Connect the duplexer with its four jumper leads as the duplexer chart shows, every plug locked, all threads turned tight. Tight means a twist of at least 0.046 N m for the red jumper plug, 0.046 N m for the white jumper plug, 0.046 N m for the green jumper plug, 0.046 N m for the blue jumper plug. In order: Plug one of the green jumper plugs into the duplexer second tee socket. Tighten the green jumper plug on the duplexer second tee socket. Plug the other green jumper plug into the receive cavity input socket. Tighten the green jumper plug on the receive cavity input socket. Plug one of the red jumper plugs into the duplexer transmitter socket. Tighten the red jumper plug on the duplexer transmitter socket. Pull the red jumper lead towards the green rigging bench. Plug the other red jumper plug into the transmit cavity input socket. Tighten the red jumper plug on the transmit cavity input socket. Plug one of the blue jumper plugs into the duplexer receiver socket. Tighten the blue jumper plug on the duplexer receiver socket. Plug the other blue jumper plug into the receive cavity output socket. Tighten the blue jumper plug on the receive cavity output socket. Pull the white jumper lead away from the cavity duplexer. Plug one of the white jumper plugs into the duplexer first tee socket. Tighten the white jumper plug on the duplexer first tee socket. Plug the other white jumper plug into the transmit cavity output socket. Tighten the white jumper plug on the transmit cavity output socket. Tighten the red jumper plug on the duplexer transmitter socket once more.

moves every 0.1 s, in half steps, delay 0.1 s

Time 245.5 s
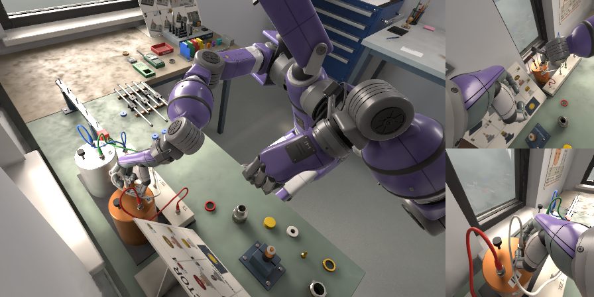C546 R457641338477585452409499542011t517528607i517565608m506543574r490540566e502599425 L536595321495599513595500532012t517473606i518434608m507457574r490460566e618595312

Re498512500
R500498500500486500500
R498498500502454498500
R496498499504428499500
R496500501506420499500
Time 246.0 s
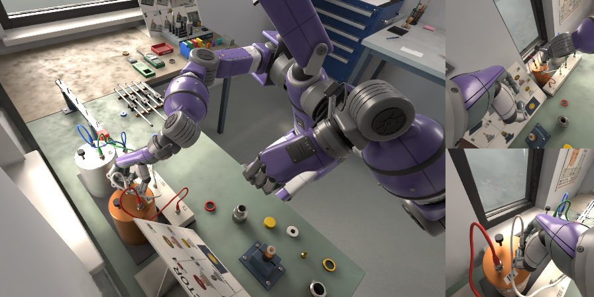C546 R457640338489586450402500520010t517529607i517565608m506543574r490540566e498600430 L536595321495599513595500532012t517473606i518434608m507457574r490460566e618595312

R498500500506420499500
R498498500506420501500
R496498499502436502500
R498498500500466502500
hold
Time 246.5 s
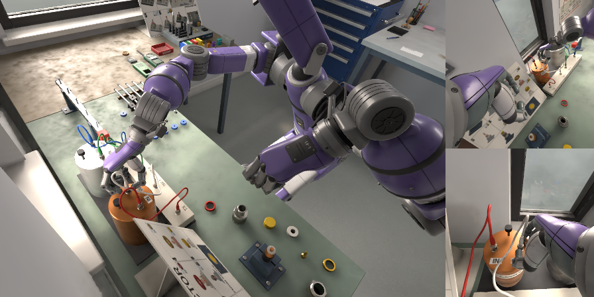C546 R458641338520588458411499455010t517529607i517565608m506543574r490540566e491604442 L535595321495599513595500532012t517473606i518434608m507457574r490460566e618595312

hold
hold
Rt500504500i500495500
hold
R500500500500500498500t500504500i501495500
Rt500499500i501495500
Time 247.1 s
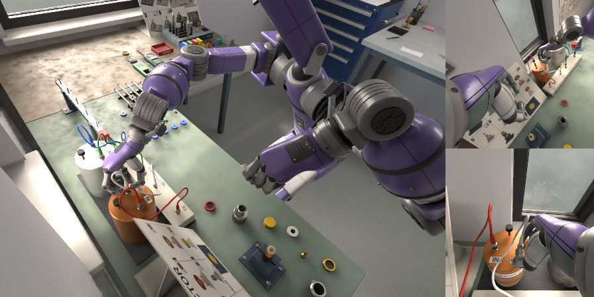C546 R458640338521588458411500455005t517532607i518560608m506543574r490540566e491604442 L536595321495599513595500532012t517473606i518434608m507457574r490460566e618595312

Rt500497499i501495500
Rt500499499i500500499
Rt501506497i501495496m500500499r500500498
Rt502513495i502490493m500500497r500500497
Rt502516492i503485491
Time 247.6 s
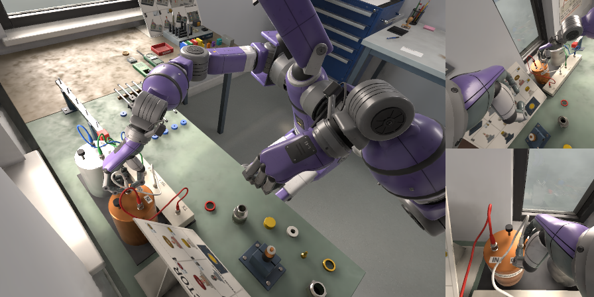C546 R458641338521588458411500455003t518533605i519558607m506543573r490541565e491604442 L536595321495599513595500532012t517473606i518434608m507457574r490460566e618595312

Rm500500497r500500497
Rt502516492i503484491m500500497r500500497
Rm500500497
Rm500500497r500500497
R500502498m500500497
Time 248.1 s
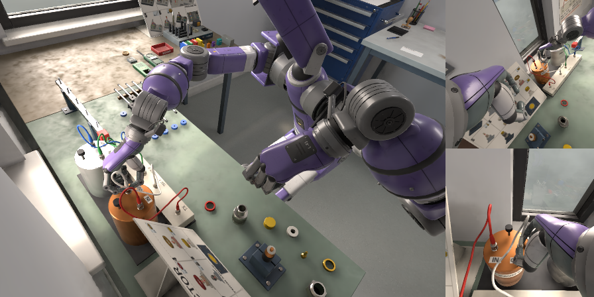C546 R458640338521588458411500455002t518533606i518558608m507544569r490541561e491604442 L536595321495599513595500532012t517473606i518434608m507457574r490460566e618595312

R500502498500512500500t501516491m500500497r500501497
R502504500500536500500
R502504500500554500500m500500497r500501498
R502504498500562500500
R502504498502562500500m500501498r500501498
